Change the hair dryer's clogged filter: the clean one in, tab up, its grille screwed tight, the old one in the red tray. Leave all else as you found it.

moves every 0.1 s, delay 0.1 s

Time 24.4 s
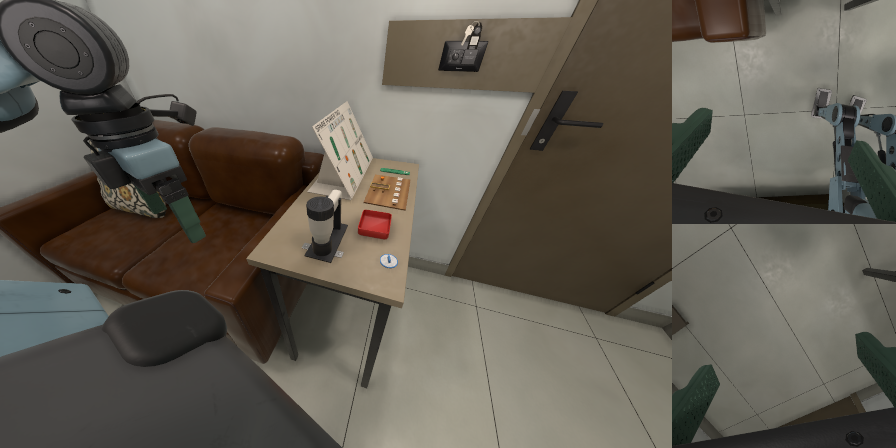C540 R616543244500600501418499557110e623516172 L438557320500600501583500444110e371510281 E535540

hold
E491501
E468504
E436509
E403513
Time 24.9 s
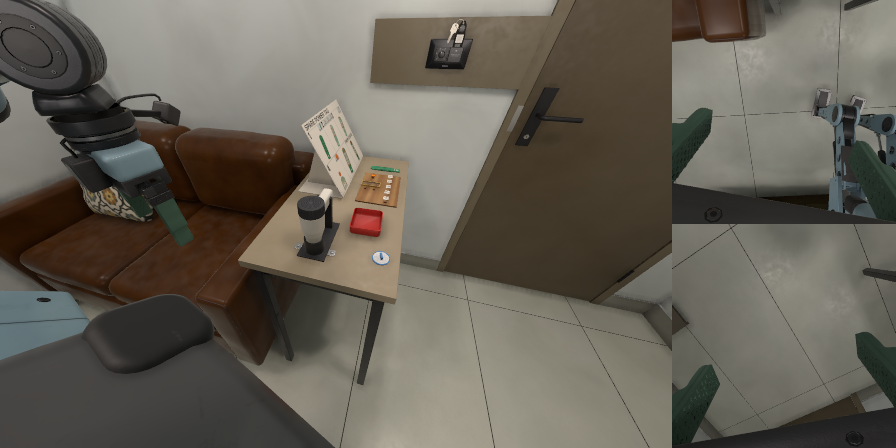C540 R615543253500600501414499551110e627516181 L431557315500600501587500450110e367510272 E531540

E377517
E363519
E363519
E377516
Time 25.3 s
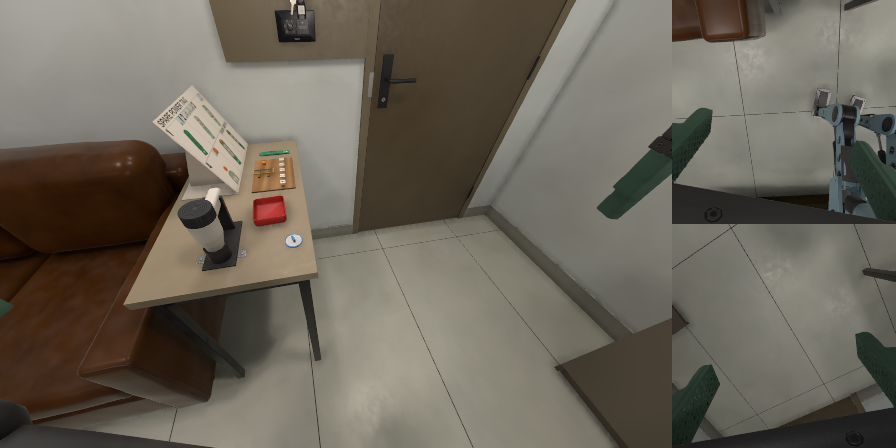C545 R588542307499600500400499501110e634515251 L398555269500600501600500500110e365508199 E501544

E404513
E440508
hold
hold
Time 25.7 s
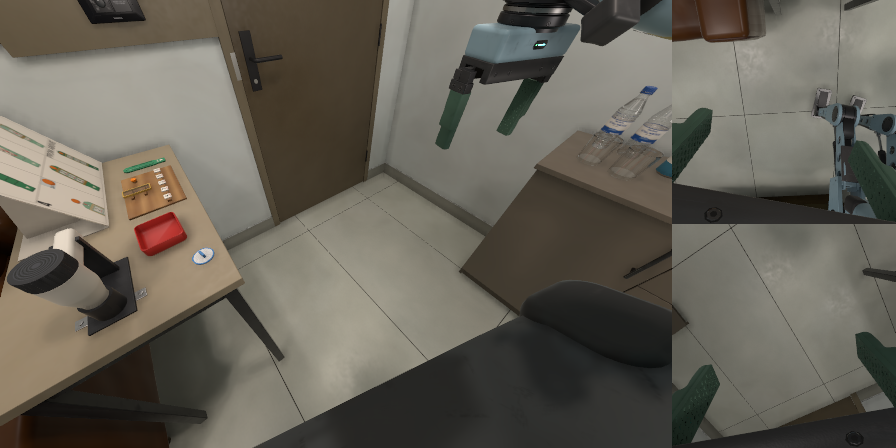C548 R551541335499600500408499462110e616514302 L391554226500600501592500539110e388507149 E478547

hold
hold
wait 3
B503501506
B510504518
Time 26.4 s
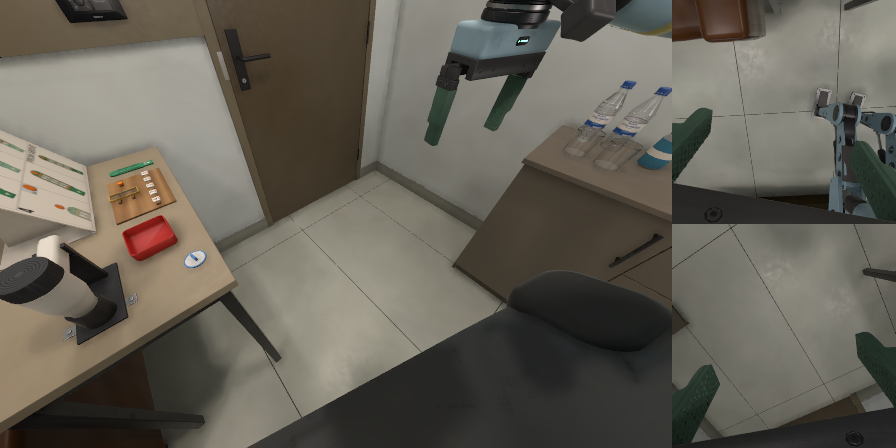C548 R549541336499600500409499460110e614514305 L391554224500600501591500541110e390507147 E477548

B519508532
B527512545
B533514556
B538516565
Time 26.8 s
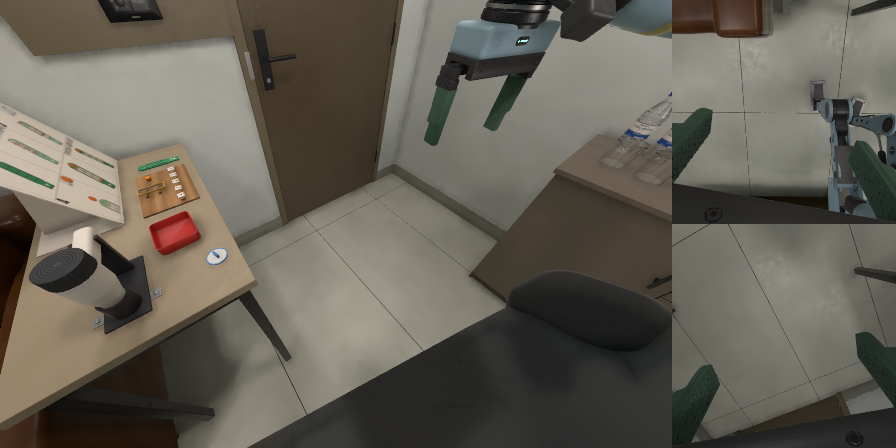C548 R549541337499600500409499459110e614514305 L391554224499600501591500541110e389507147 E477548

B540518571
B541519572
B541519571
B538518567
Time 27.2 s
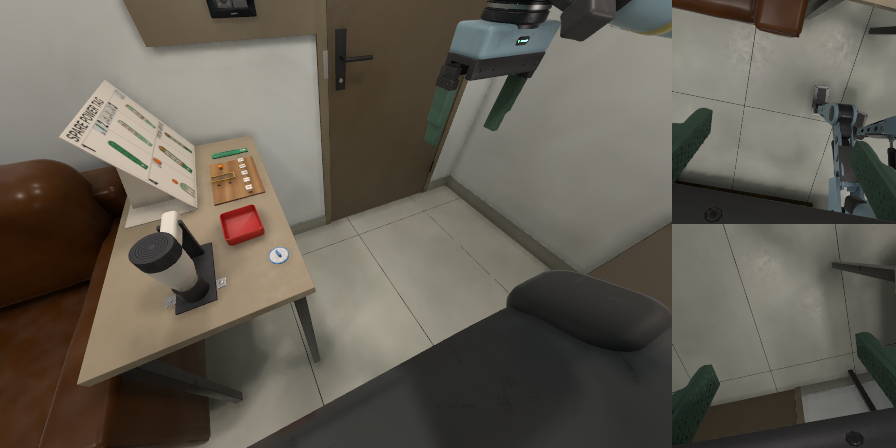C548 R549541336499600500409499459110e614514305 L391554224500600501591500541110e389507146 E477548

B534515559
B528512549
B521509538
B513506524
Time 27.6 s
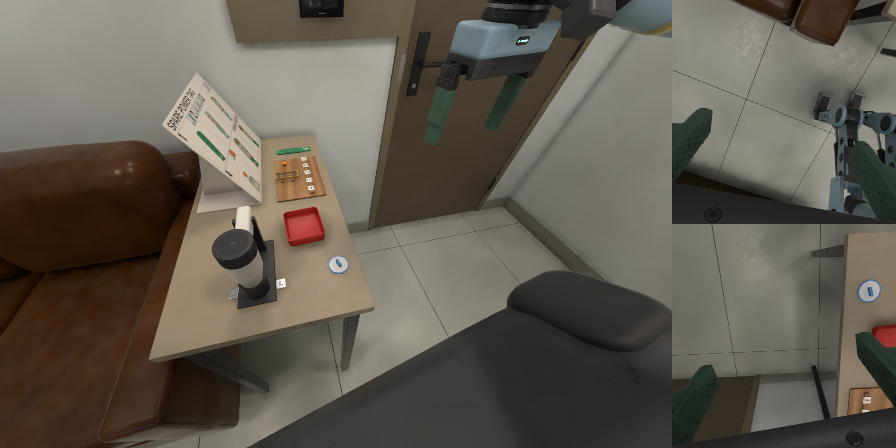C548 R549541336500600500409499460110e615513304 L392554224500600501591500541110e390507146 E477548

B506502509
hold
hold
hold
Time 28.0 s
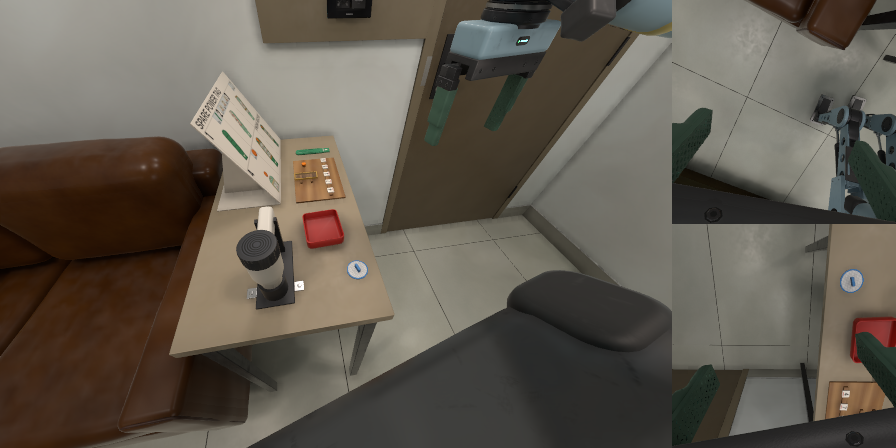C548 R549541336499600500409499460110e614514305 L391554224500600501591500541110e390507147 E477548

hold
hold
hold
hold
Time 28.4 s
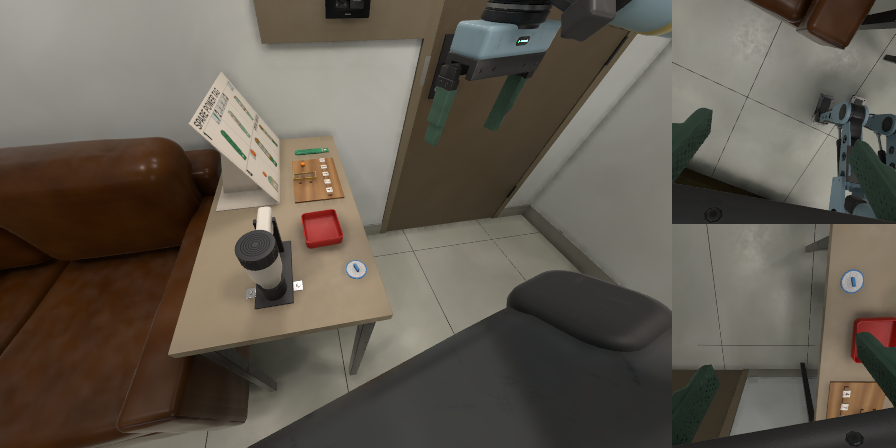C548 R549541336499600500409499460110e614514305 L391554224500600501591500541110e390507147 E477548

L496511493500511500486
L491523487499523499500
L491531486500536499500
L496534490500546500500
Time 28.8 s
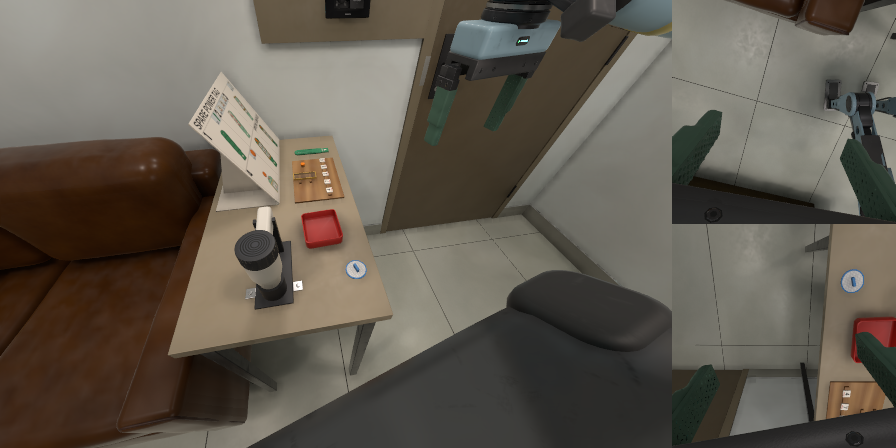C548 R549541336499600500409499460110e614514305 L389561220501600500598500518096e389512144 E477548

L507528504500550501500
L516519517500550500500
L519510522500540500500
L518502522500529500500
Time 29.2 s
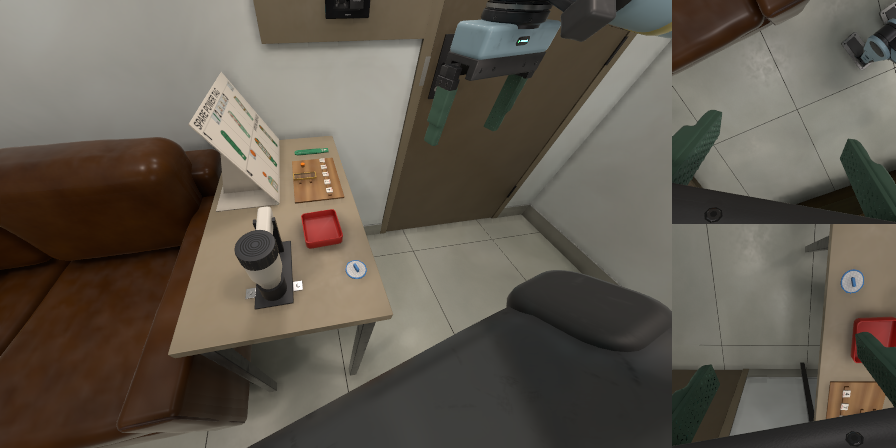C548 R549541336499600500409499460110e614514305 L393572223500600500585500448096e384521145 E477548

L518499521500523500500
L518499521500522500500
L518499522500522500500e476554556
L519499523500523500500e484545560
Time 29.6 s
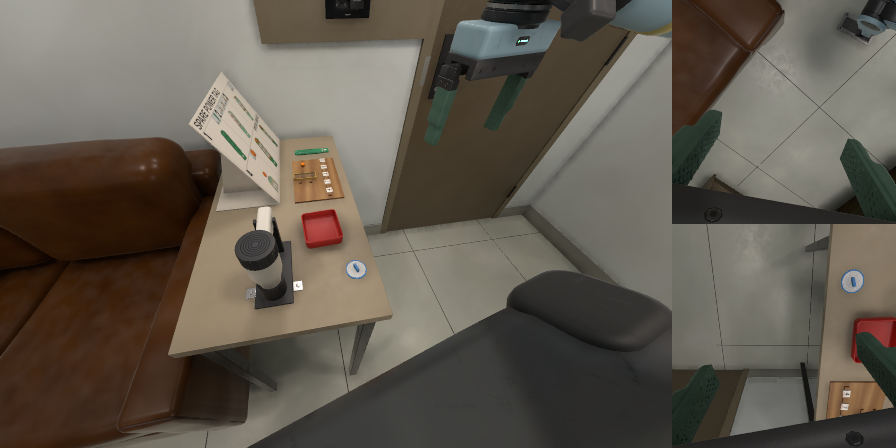C548 R549541336499600500409499460110e614514305 L401572233500600500561500421096e372537163 E477548

L519498524500523501500e491528558
L522498526500526500500e495512552
L527498532500532500500e499500557
L531498537500537500500e503496562
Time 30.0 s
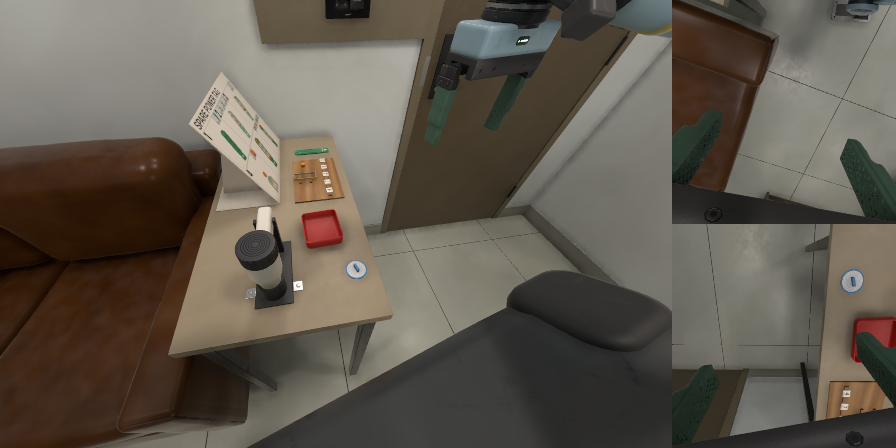C548 R549541336499600500409499460110e614514305 L410571244500600500526500403096e367551188 E477548

L534498541500540500500e508493564
L536498542500541499500e512486559
L536497542500542499500e515476552
L536497542500542500500e517468546
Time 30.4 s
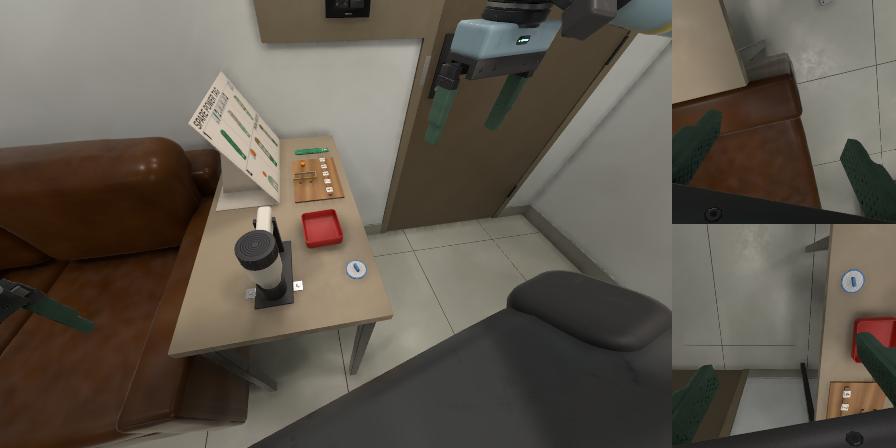C548 R549541336499600500409499460110e614514305 L425570262500600499465499406096e370547216 E477548

L536497542500542499500e521465542
L536497542500542499500e523466539
L535497542501542499500e528478539
L535497542501543498500e530484537
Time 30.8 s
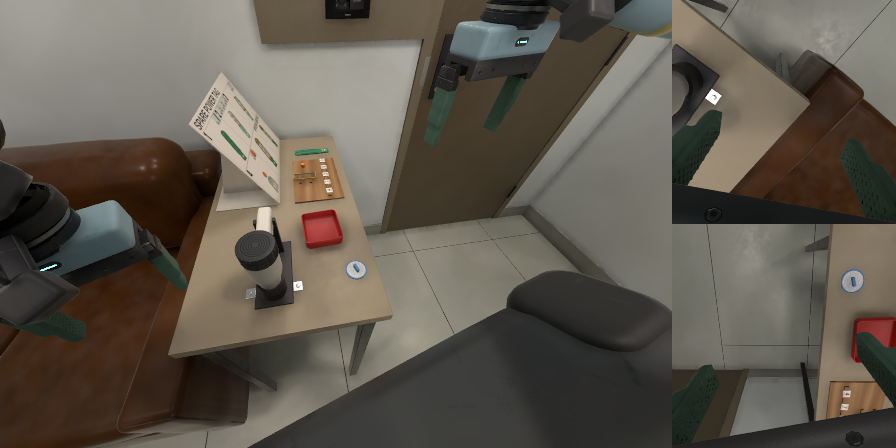C548 R549541336499600500409499460110e614513305 L441569281499600499415498447096e379532236 E477548

L536497543500543498500e533487536
L535498543500542499500e536495536
L535498542501540499500e538500534
L533496538501537499500
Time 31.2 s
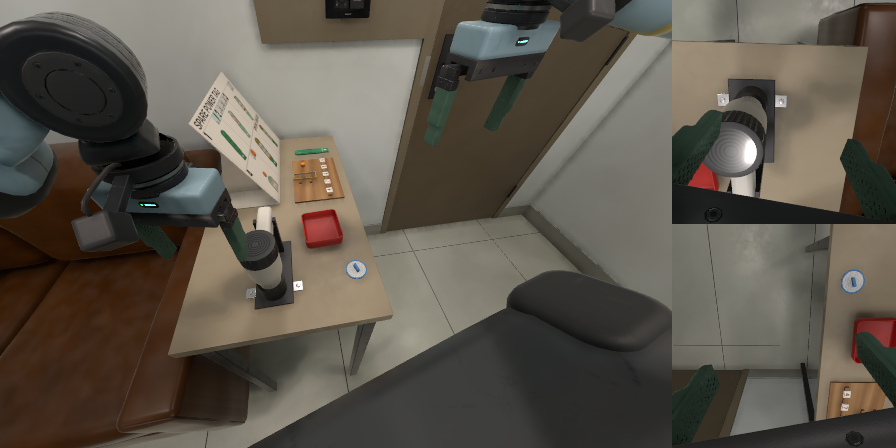C548 R549541336499600500409499460110e614514305 L456568300499600499400499509096e394527253 E477548

L525498529500530499500
L516499520500520499500
L507500510501509499500
L502500503
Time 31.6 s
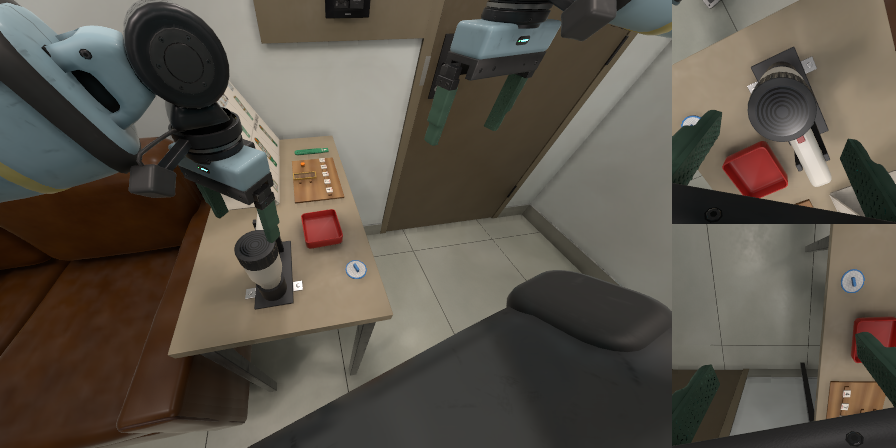C548 R549541336499600500409499460110e614514305 L466567311499600499411499546096e408527263 E477548

L500500500500500499500
hold
hold
L499515498500500500496
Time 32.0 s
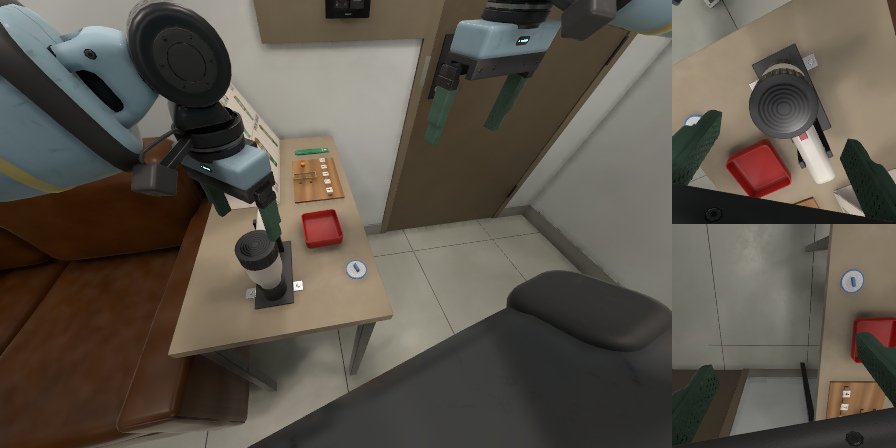C548 R549541336499600500409499460110e614514305 L466567312500600500412500547096e408527263 E477548

L499530496
L499534497e494516499
L499530498e494513498
L500523499
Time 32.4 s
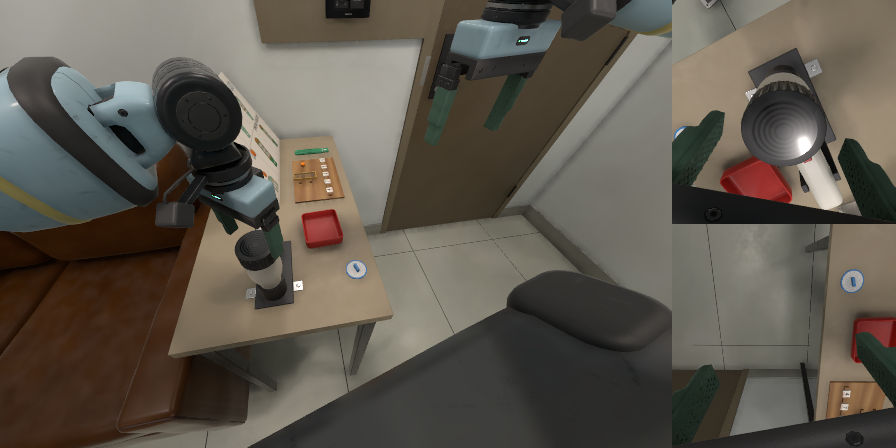C548 R549541336499600500409499460110e614514305 L466578310500600500412500547092e406533263 E477548

L500514500
L500506500
hold
hold
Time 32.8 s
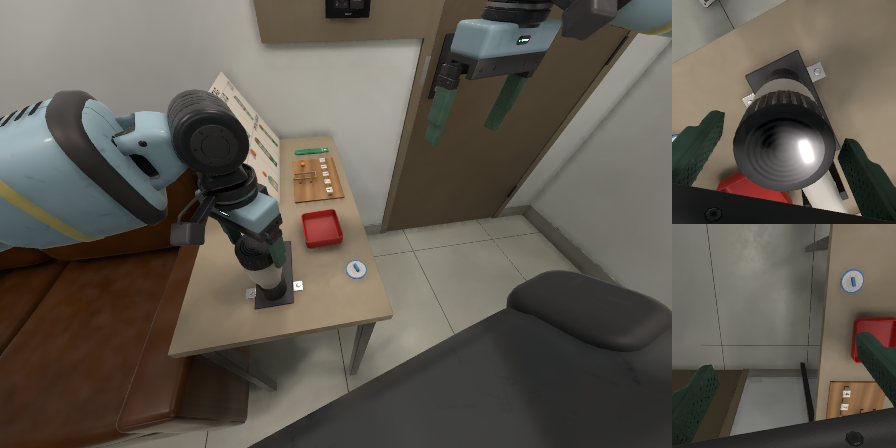C548 R549541336499600500409499460110e614514305 L466584310500600500412500547092e405536263 E477548

L500499500500500500460
L500500500500500500460
L500500501500500500460
L500500500500500500460
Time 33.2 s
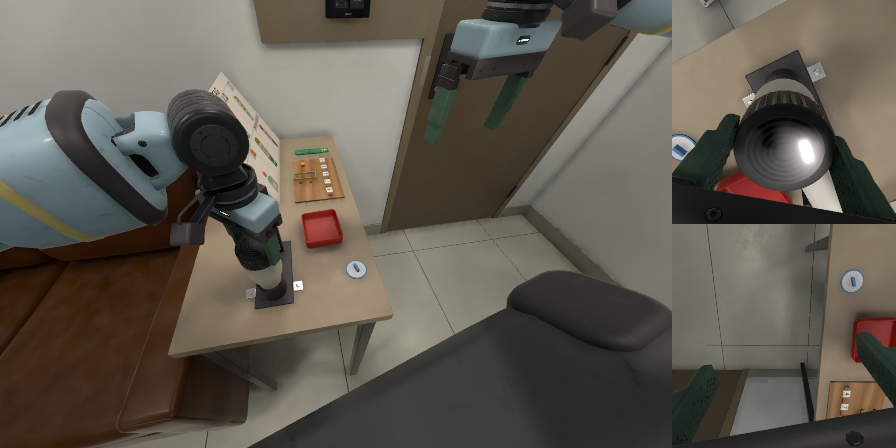C548 R549541336499600500409499460110e614514305 L466584310500600500412500547068e405536263 E477548

L500500500500497500490
L500500500500486500490
L499500500500472500490
L499500500501458500500e499496499
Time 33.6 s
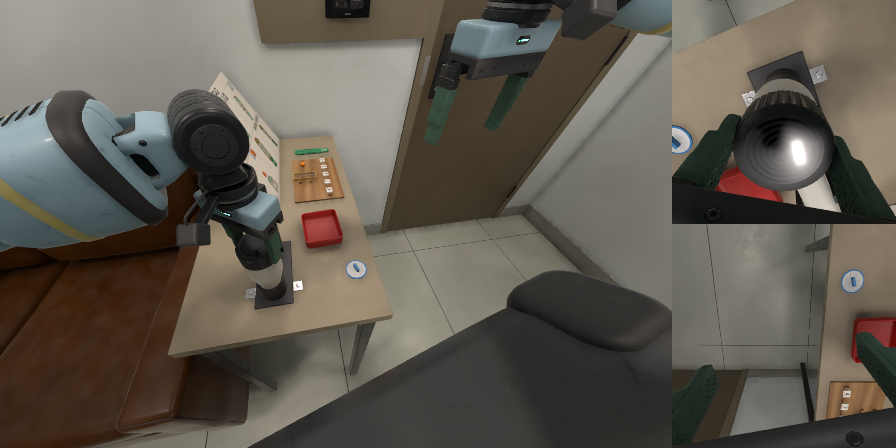C548 R549541336499600500409499460110e614514305 L466584310500600500406500534068e405536263 E477548

L499500500501448500500
L499500500501445500500
L499500501500445501500e501496500
L500500501500445501500
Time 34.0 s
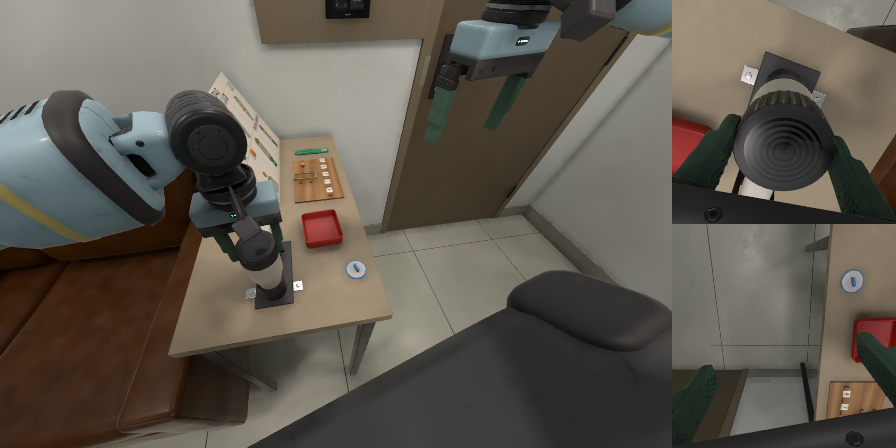C548 R549541336499600500409499460110e614514305 L466584310501600500409501460068e405536263 E477548

L500500500501445501500
L500500500501445501500e499495499
L500500500501445501500
L500499500500445501500
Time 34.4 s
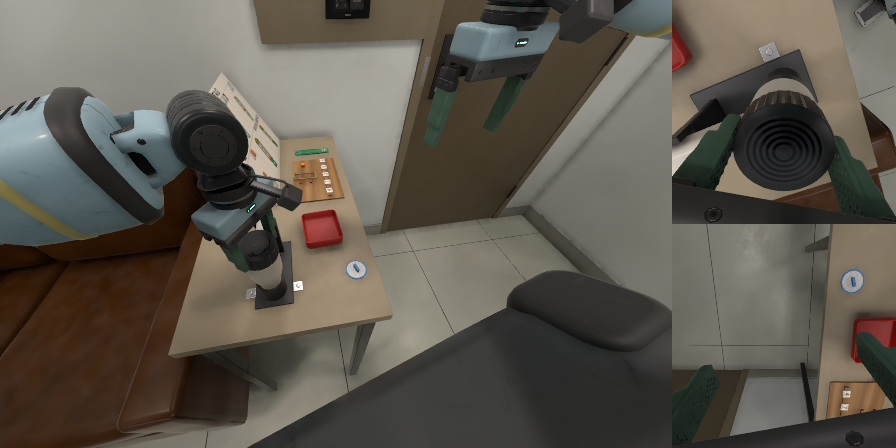C548 R549541336499600500409499460110e614513305 L466583310500600500468500405068e405534263 E477548

L499500500500445500500e501495500
L499500500501445500500
L500499500501445501500
L500499500500445501500e501495500
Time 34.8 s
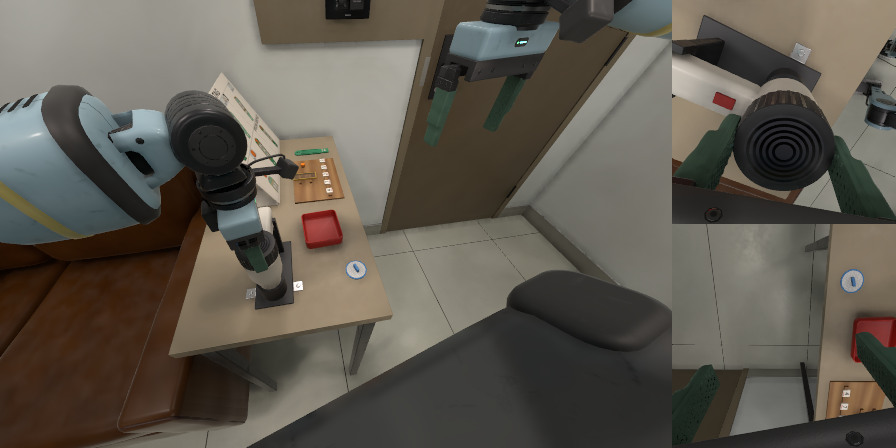C548 R549541337499600500409499460110e614514305 L465584310501600500549500413068e405533262 E477548

L500499500500445501500
L499500500500445501500
L499500500500445501500e500494499
L499500500500445501500
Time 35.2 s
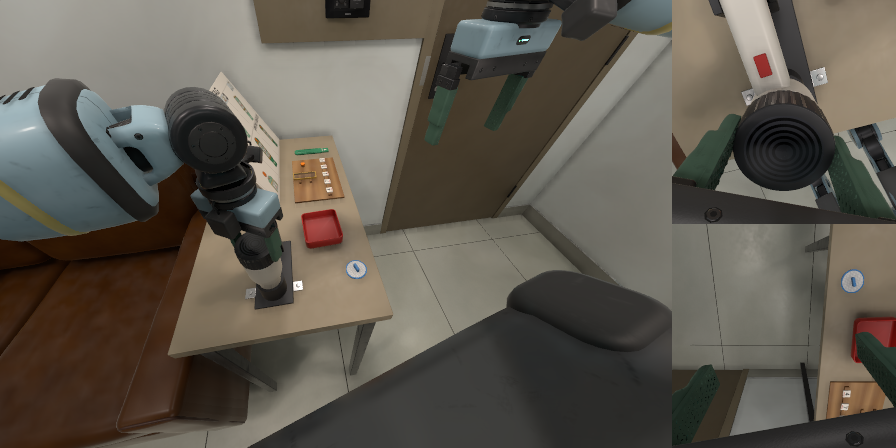C548 R549541336499600500409499460110e614514305 L466583310500600500597500478068e405531262 E477548

L500500500500445501500e501491498
L500500500500445501500
L500500499500445501500
L500500499500445501500
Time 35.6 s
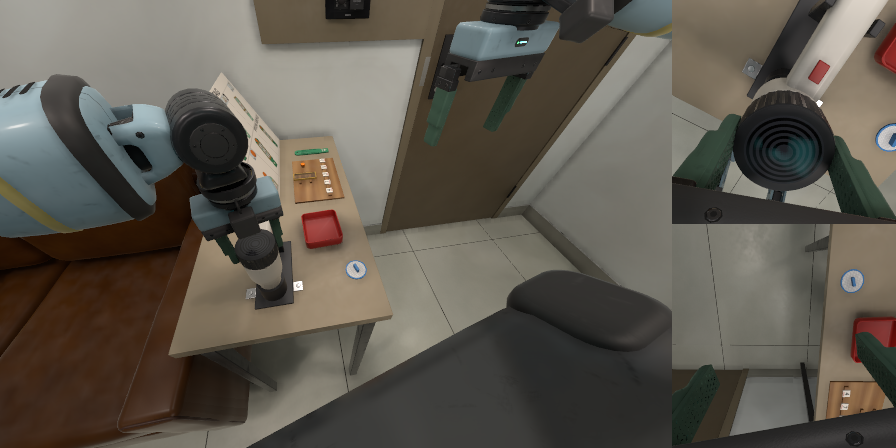C548 R549541337499600500409499460110e614514305 L466583311500600500582500557068e405528262 E477548

L499500500500447500500e501493499
L500500500500455500500
L500500500500466500514
L500500500500482500500
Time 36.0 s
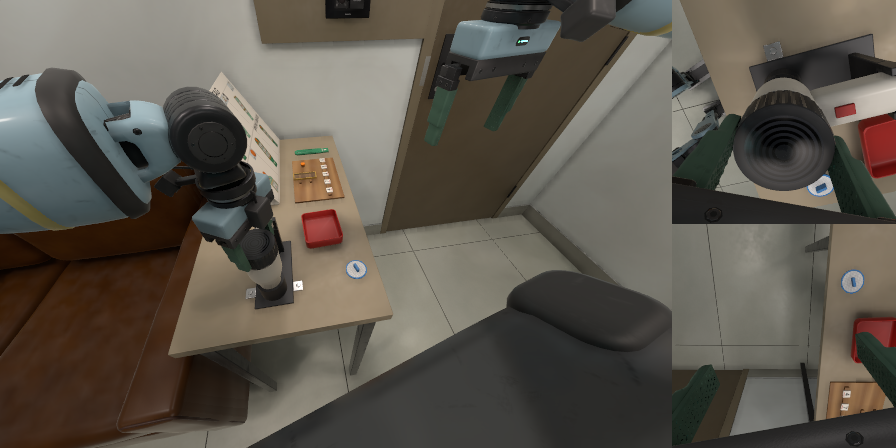C548 R549541336499600500409499460110e614514305 L466583310500600500524500597068e406525261 E477548

hold
hold
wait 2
L500500500499523500500
L500500500499546500500e500504501
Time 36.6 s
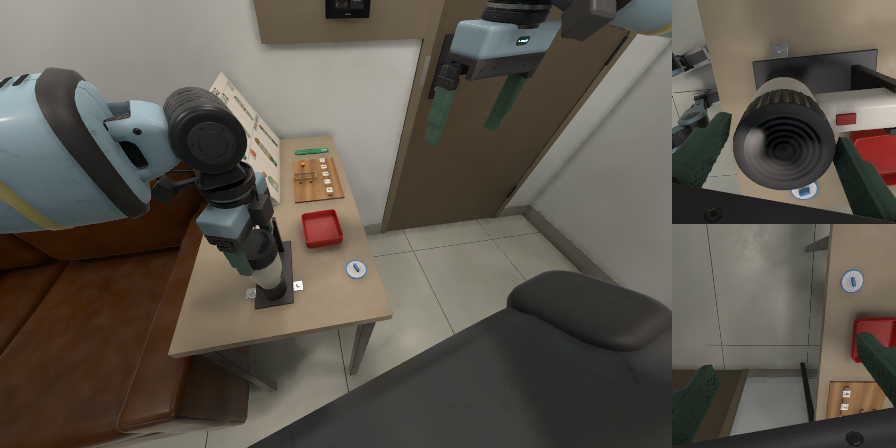C548 R549541336499600500409499460110e614514305 L465583310500600500514500599082e406525261 E477548

L500500500500554500500
L500500500500555500500
L500501500500555500500e500505501
L500499500500555500500
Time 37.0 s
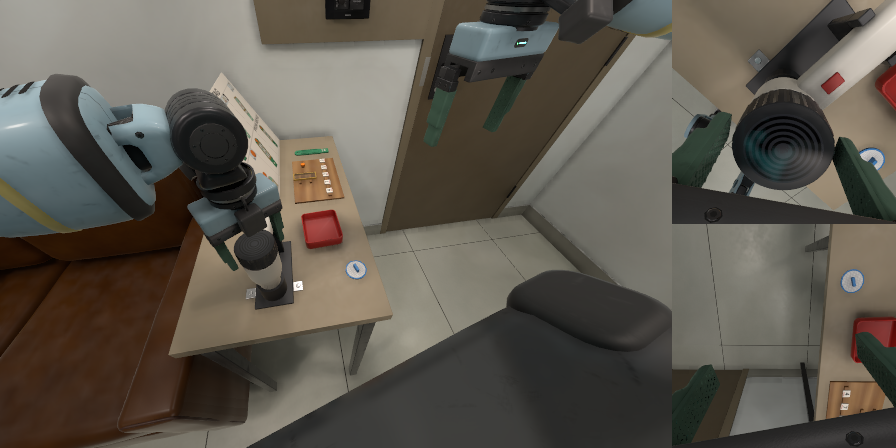C548 R549541337499600500409499460110e614514305 L465583310500600500578500562082e405528262 E477548

L500499500499555500500
L500500500499555500500e500505501
L500501500500555500500
L500500500500554500500
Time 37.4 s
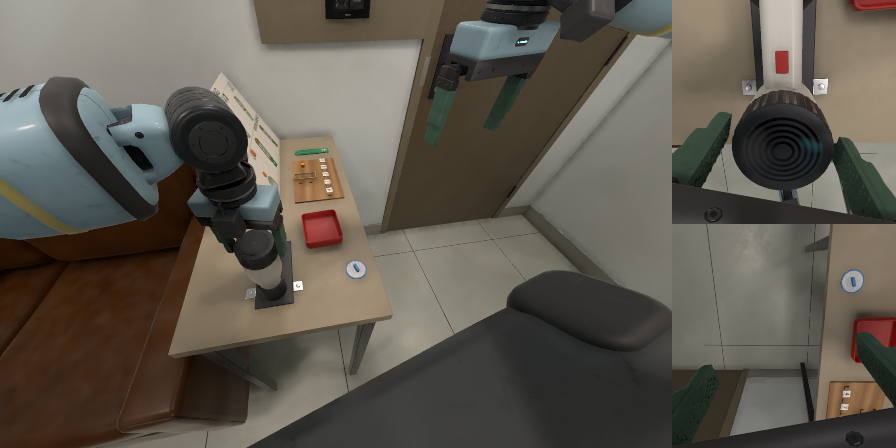C548 R549541336499600500409499460110e614514305 L465583310500600500599500484082e405530262 E477548

L500500500499554500500e501503501
L500500500499555500500
L500500500500555500500
L499501500500555500500e499503500
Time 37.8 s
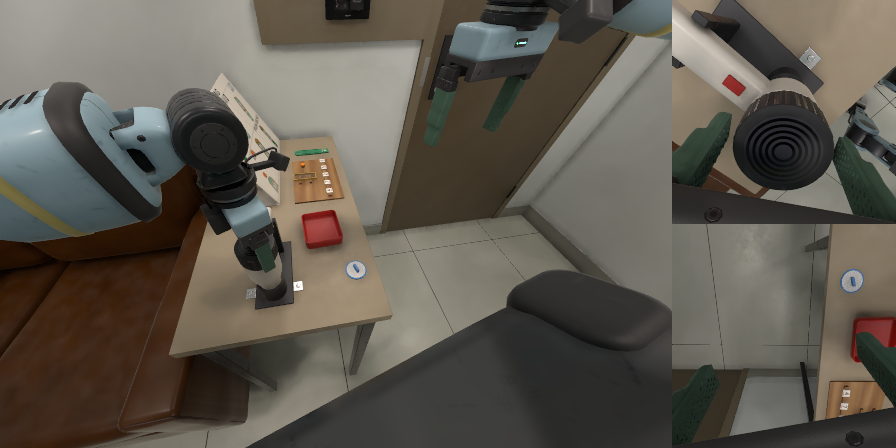C548 R549541337499600500409499460110e614514305 L465583311500600500555500416082e405532263 E477548

L499500500500555500500
L500499500499555500500
L500499500499555500500e500501500
L500501500500555500500
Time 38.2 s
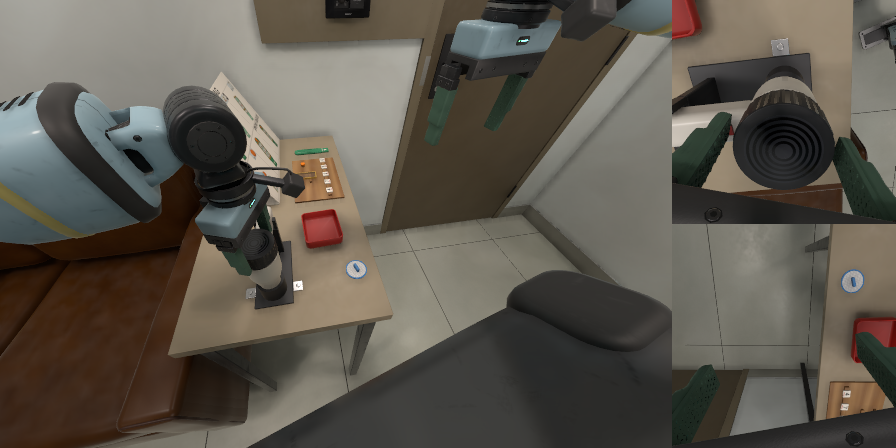C548 R549541336499600500409499460110e614514305 L465583310500600500475500403082e405534263 E477548

L500500500500555499500
L500500500499555500500e501503501
L500500500500555500500
L500500500500555500500
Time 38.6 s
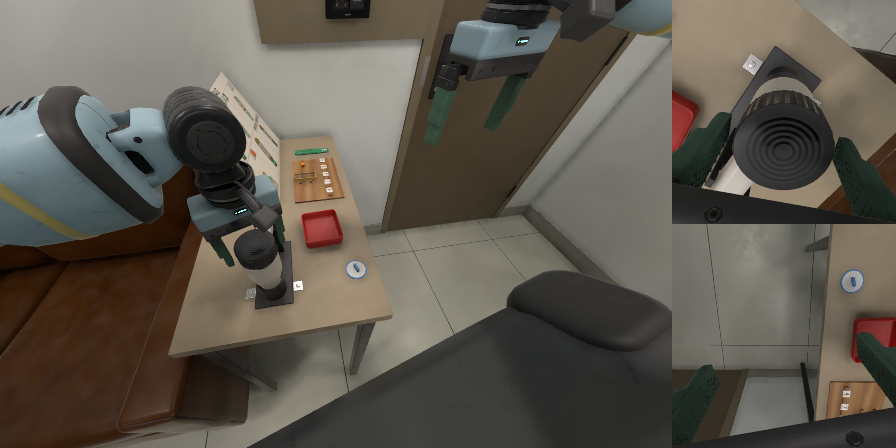C548 R549541336499600500409499460110e614514305 L465583310500600500411500454082e405535263 E477548

L500500500499554500500e500501500
L500500500499551500500
L500500500500532500500
L500501500500511500500
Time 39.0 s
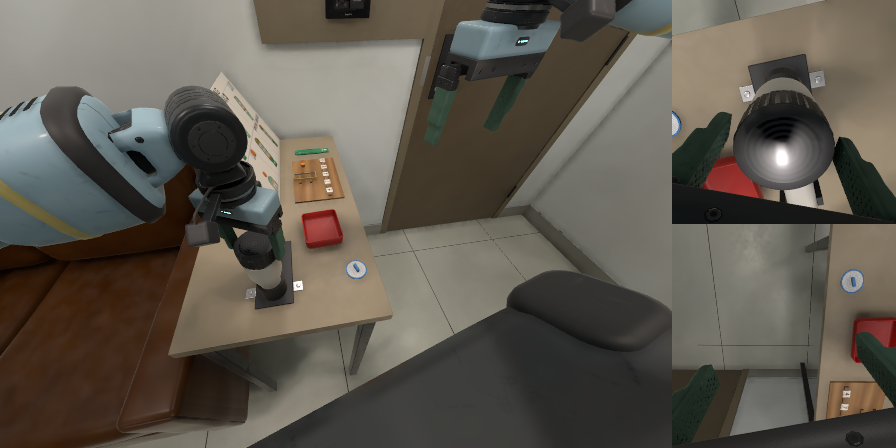C548 R549541336499600500409499460110e614514305 L465583310500600500406500533082e405536263 E477548

hold
L500500500500500500460
L500500500500500500460
L500500500500500500460
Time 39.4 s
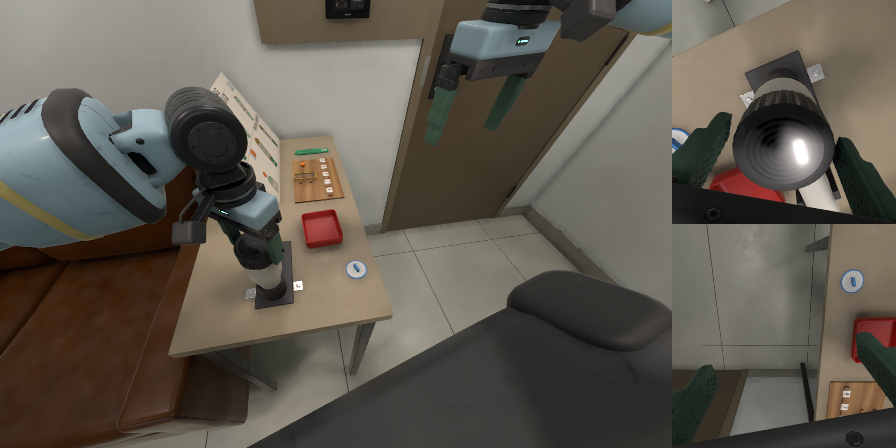C548 R549541336499600500409499460110e614514305 L465583310500600500409500542075e405536263 E477548

L500500500500500500490
L500500500500497500490
L500500500500486500490
L500499500500472500500
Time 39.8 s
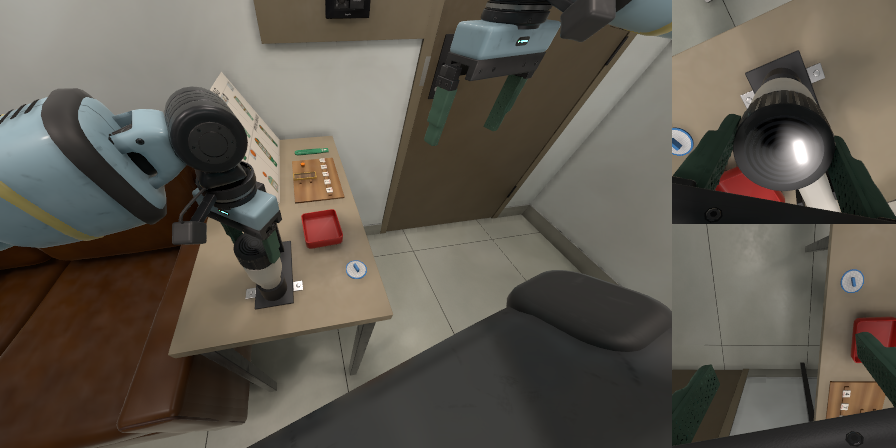C548 R549541336499600500409499460110e614514305 L465583310500600500409500541068e405536263 E477548

L500499500501459500500e499496499
L500499500501450500500
L500499500501446500500e499496499
L500499501501445500500
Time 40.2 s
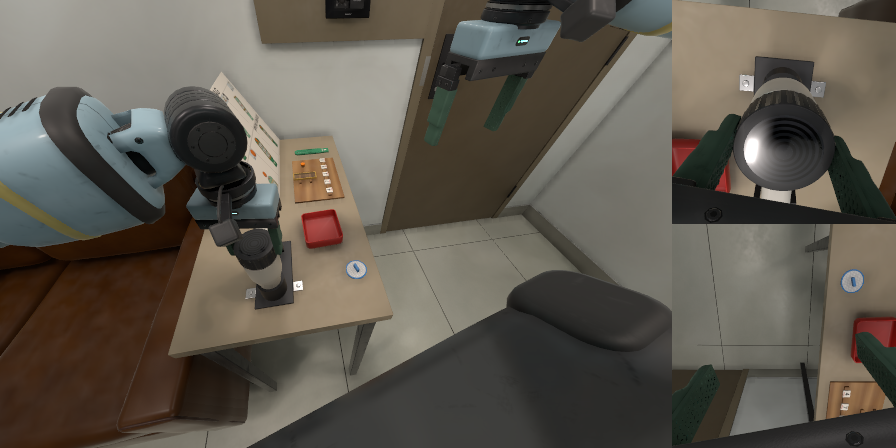C548 R549541336499600500409499460110e614514305 L465583310500600500401500485067e405536263 E477548

L499499501501445500500e499496499
L499499500501445500500
L500499500501445501500e500493499
L500499500501445501500
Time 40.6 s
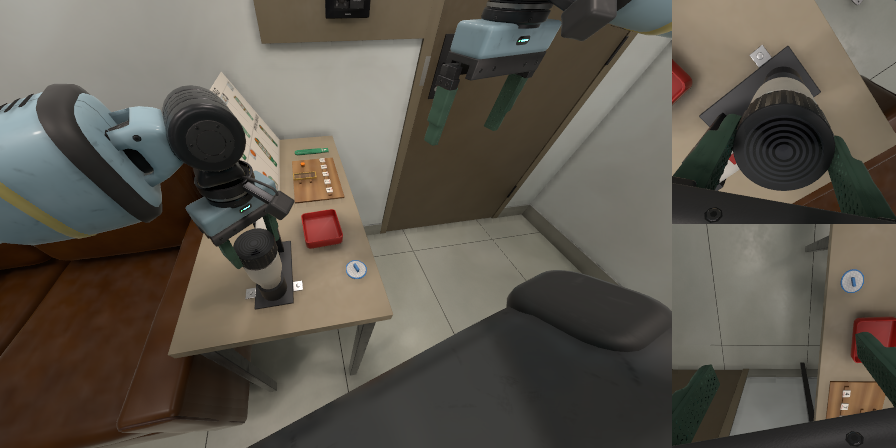C548 R549541336499600500409499460110e614514305 L465583310500600500445500416067e405534263 E477548

L499499501501445501500
L499499501501445500500e499496499
L500499501501445501500
L500499500501445501500
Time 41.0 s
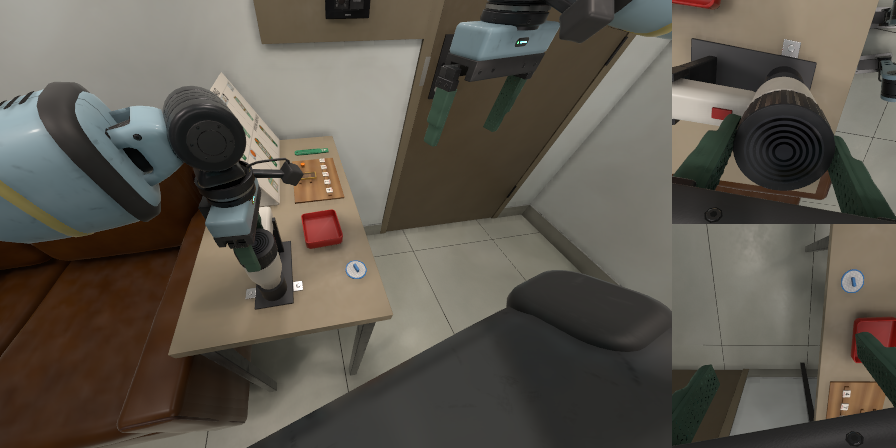C548 R549541336499600500409499460110e614514305 L465583310501600499525499403067e405532262 E477548

L499499500501445501500e500493499
L499499500501445501500
L499499501501445501500
L499499501501445501500e501494500
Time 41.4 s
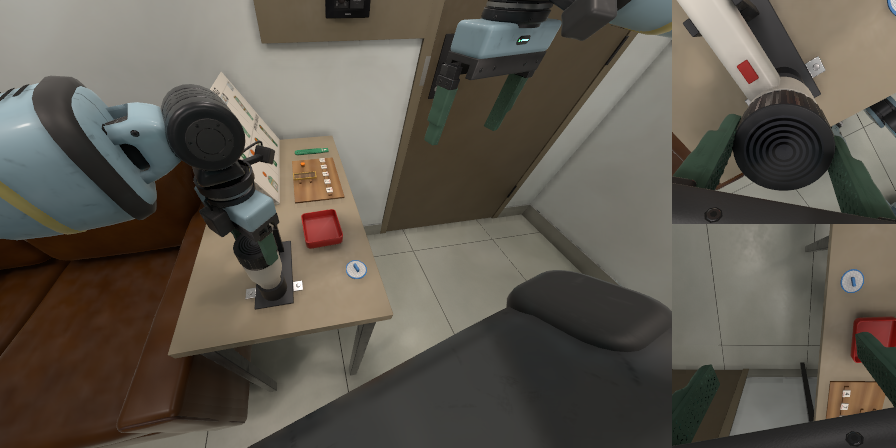C548 R549541336499600500409499460110e614514305 L465582310501600499589499453067e405531262 E477548

L499499500501445502500
L499499500500445502500e502490499
L499499500500445501500
L499499500500445502500
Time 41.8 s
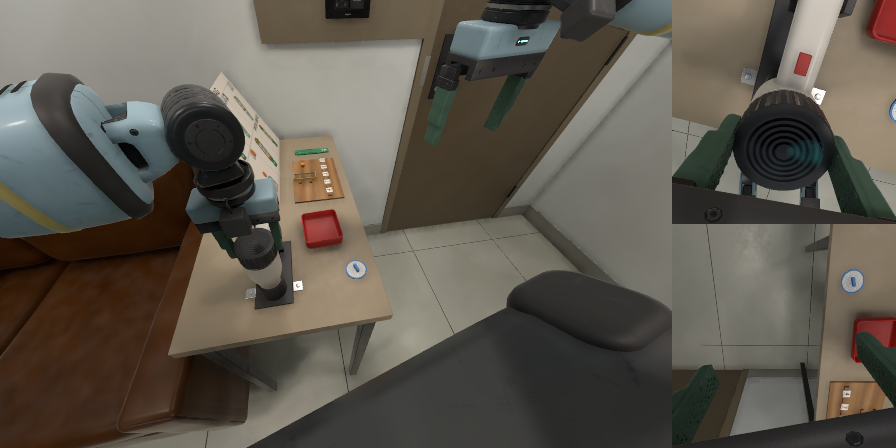C548 R549541336499600500409499460110e614514305 L465582310501600500594499534067e405528262 E477548

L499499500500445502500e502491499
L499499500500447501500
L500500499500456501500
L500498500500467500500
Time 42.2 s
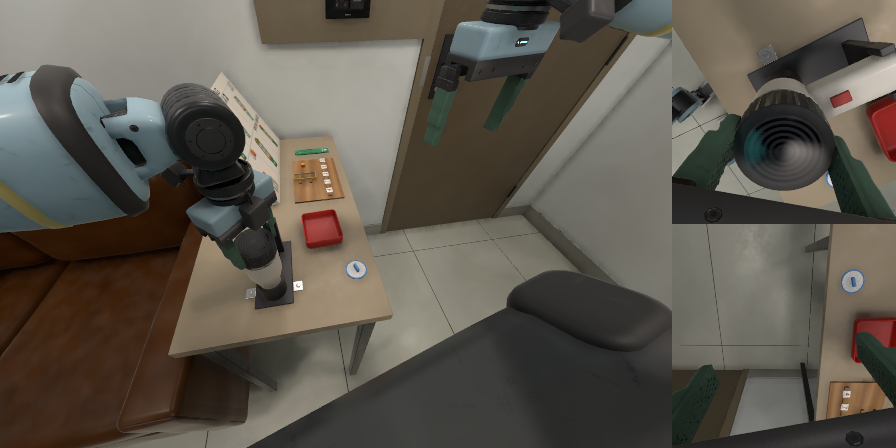C548 R549541336499600500409499460110e614514305 L465582310500600500539500592067e405525261 E477548

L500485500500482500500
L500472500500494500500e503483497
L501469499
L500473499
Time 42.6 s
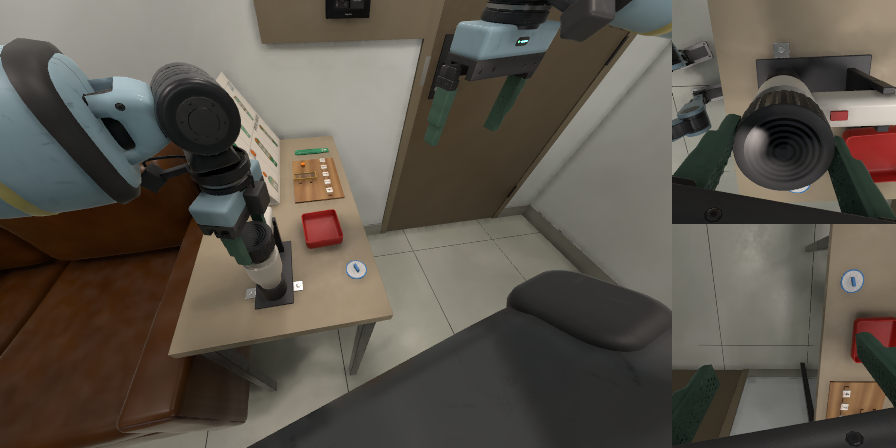C548 R549541336499600500409499460110e614514305 L465576310500600500508500600068e406521261 E477548

L500485500
hold
L500500500
hold
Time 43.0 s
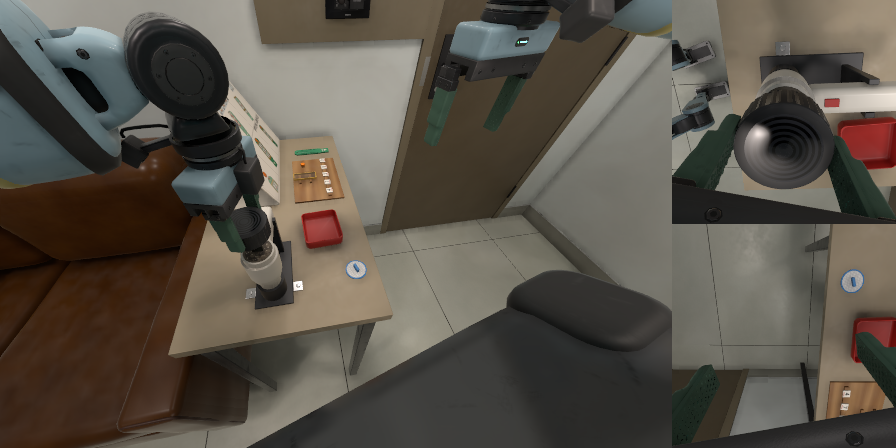C548 R549541336499600500409499460110e614514305 L465569310500600500508500600068e407518260 E477548

R498501499500501500460 L498500499
R487504496500508500460 L485500492
R474508492500516499460 L470499484
R461512488500523499460e477496515 L459499478e465500472
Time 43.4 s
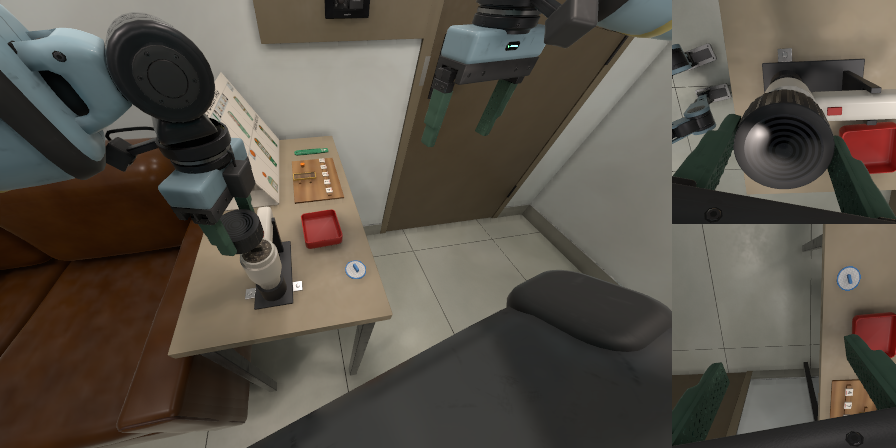C548 R545542335499600500405499468086e613513305 L460569308500600500508500600067e404518258 E477548

R454515486500528500460e472495516 L454499475e463501467
R452516486500530500470e468490514 L452499474e463503464
R452515486500530500500e465486512 L453499474e466505462
R451516485500530500500e463486511 L452499473e469506460
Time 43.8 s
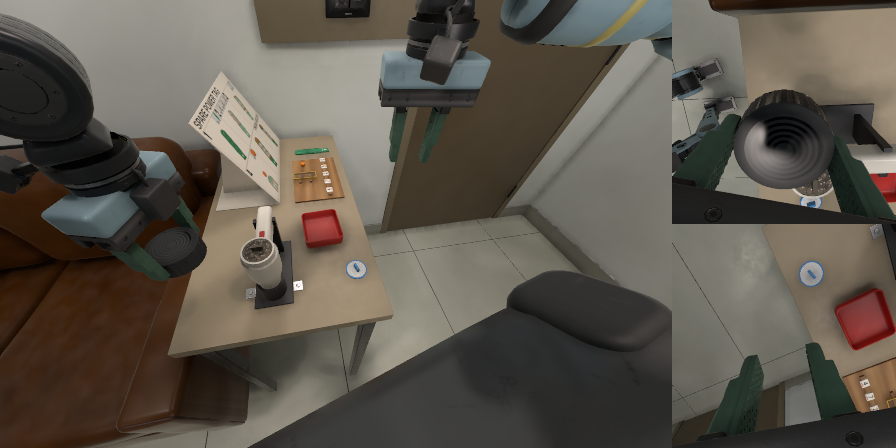C548 R525548329501600500400501509035e601509312 L441568297500600500508500600067e388518244 E477548

R452516485500531501500e461494513 L452499474e472507458
R452516486501531501500e459500513 L452498474e474508458
R452516486500530501500e456497510 L454498475e479509458
R451515485500530501500 L462499479e485508466
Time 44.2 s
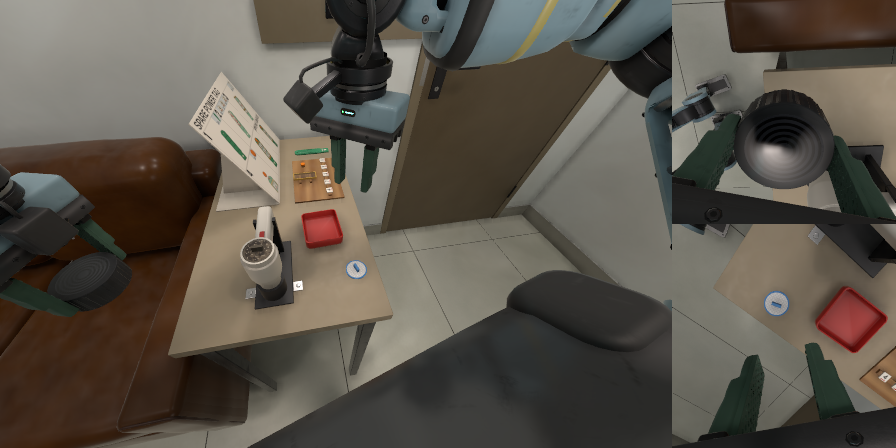C548 R504556322500600500415500552035e583506317 L420567285500600500508500600067e376522225 E477548

R452515485500531500500 L471499484e490506474
R452516486500531500500 L485500491e495502485
R452516487501530501500
R453516487501529501500
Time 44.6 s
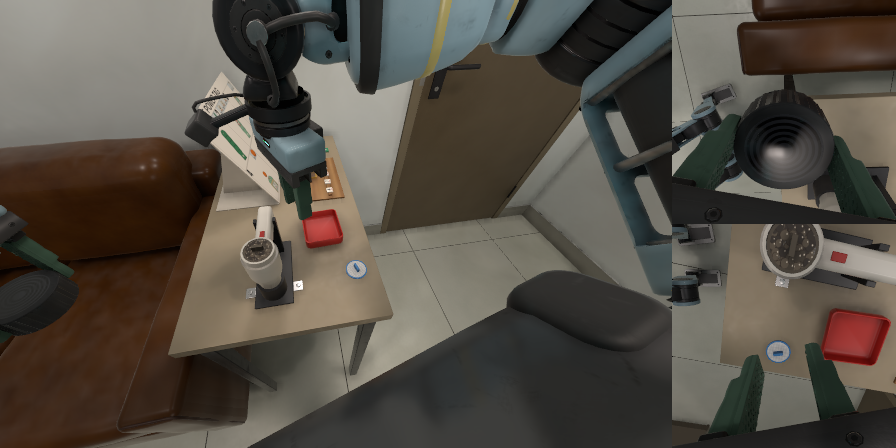C548 R482562316501600500447501585035e562503318 L409567279500600500508500600067e371524213 E477548

R456516487500528501500 L500500501
R469518490500520500500
R483520495500511500500
R494514499e492502499
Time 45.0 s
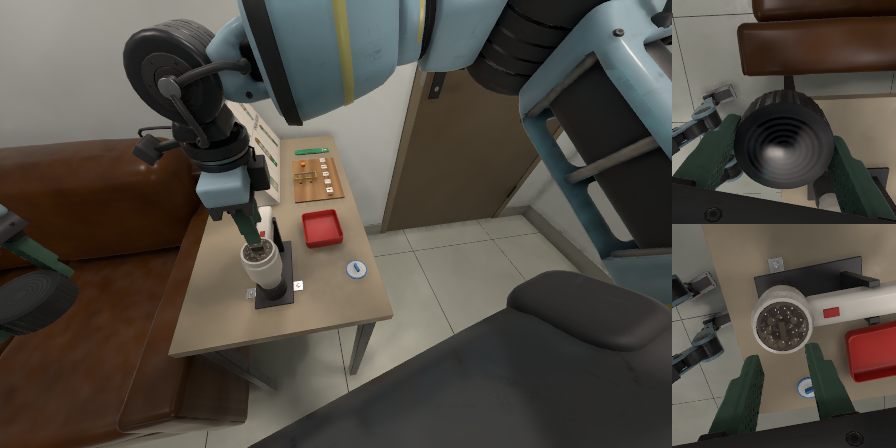C548 R466570311501600500480500598035e543504315 L409567279500600500508500600067e371524213 E477548

R499504500500501501500e499498499
hold
R500500500
R500502500500500500490
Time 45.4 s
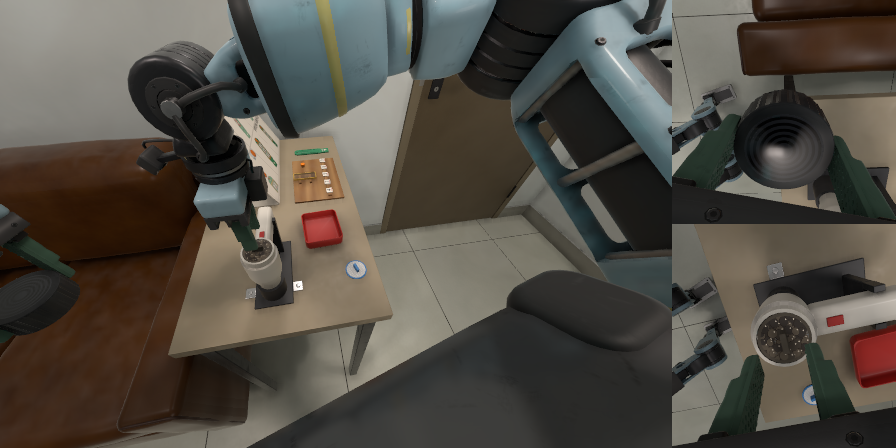C548 R465573310500600500482500598035e541505315 L409567279500600500508500600067e371524213 E477548

R499509500
R499516500
R499518500500501500500
R499515500
